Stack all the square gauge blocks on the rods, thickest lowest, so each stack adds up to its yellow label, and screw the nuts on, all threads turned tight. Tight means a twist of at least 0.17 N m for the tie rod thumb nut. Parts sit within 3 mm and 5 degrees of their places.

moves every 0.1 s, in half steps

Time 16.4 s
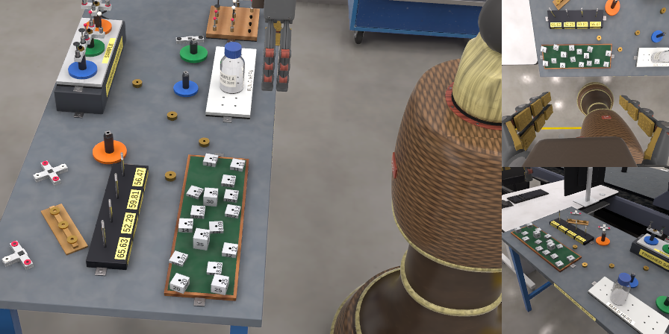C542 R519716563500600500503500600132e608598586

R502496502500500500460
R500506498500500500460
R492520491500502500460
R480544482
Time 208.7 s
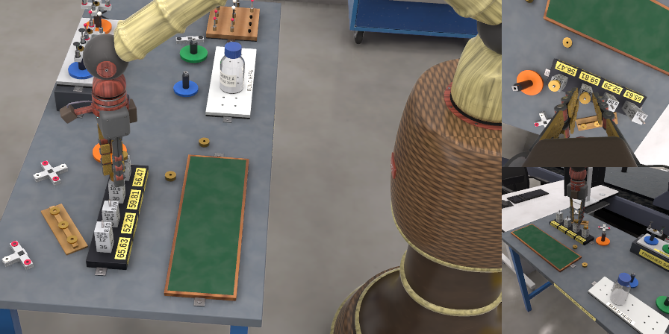C542 R443784564500600500536500407030e534663577

hold
hold
hold
R503496504500450500500
R503496504500402500500
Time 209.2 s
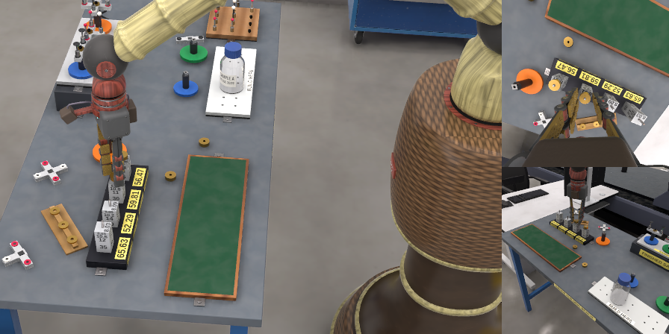C542 R443784564500600500546500411030e534663577

R503496504500374500500
R502496502500372500500
R502496502500372500500
R502496502500372500500
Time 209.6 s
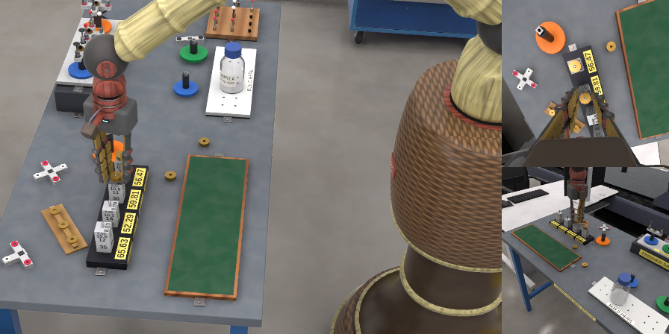C542 R443784564499600500598501479030e534663577

R503496504500372500500
R503496504500372500500
R503496504500372500500
R502496502500372500500
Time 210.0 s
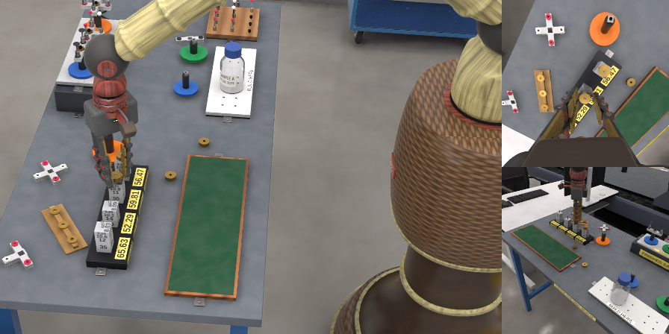C542 R443784565499600500577501564030e534662578

R502496502500372502500
R500496502500372502500
R500496502500372500500
R500496502500372500500
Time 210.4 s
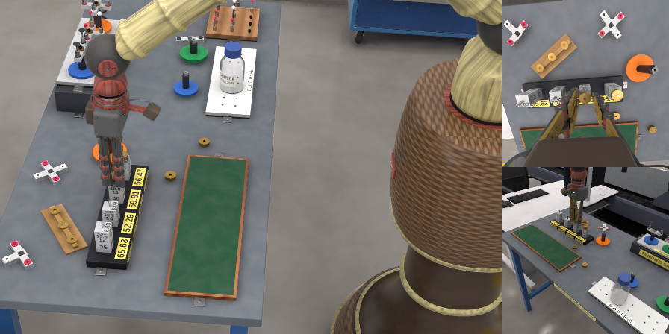C542 R442784565499600499499501600030e534662578

R502496502500372500500
R502496502502372502500
R502496502502372502500
R502496502500372500500
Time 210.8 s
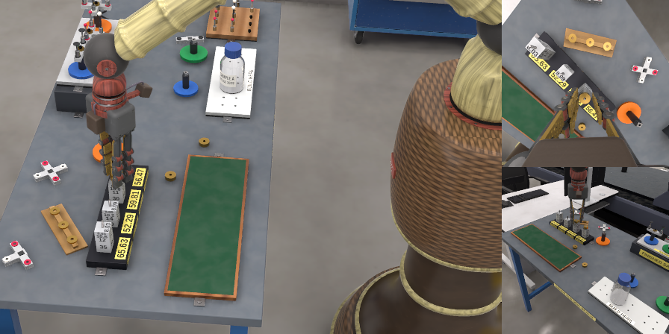C542 R442784565499600499421500562030e534662578

R502496502500372500500
R502496502500372500500
R502496500502372502500
R502496500500372502500
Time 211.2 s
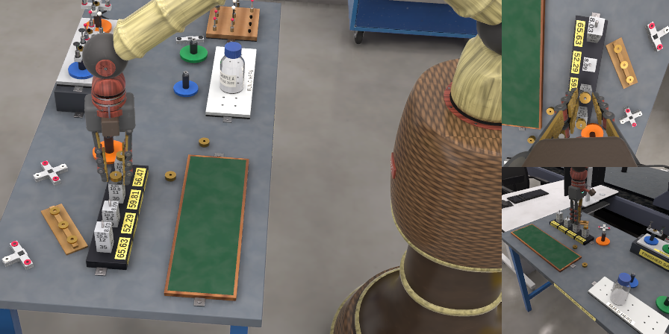C542 R442784565500600499403499477030e534663578

R502496502500372500500
R505496503500372500483
R502496502500372500500
R502496502500380502500
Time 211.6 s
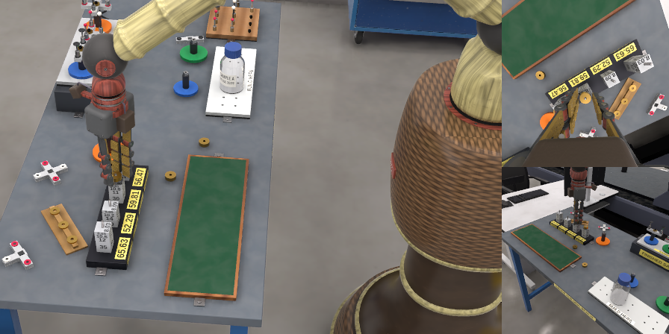C542 R442783564500600499457499410030e534663578

R504496501500422502500
R504496501500468500500
R502496502500494500500
hold
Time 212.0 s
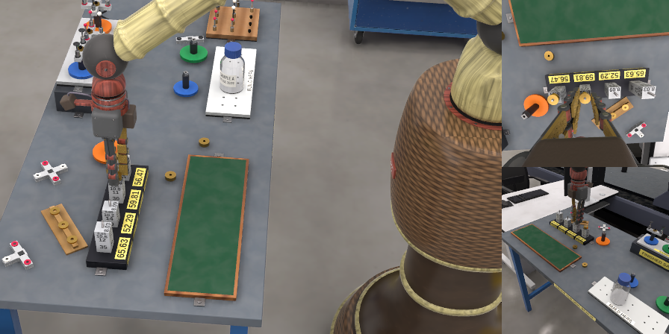C542 R442784564500600499491499400022e534663578

hold
hold
hold
R502496502500550500500
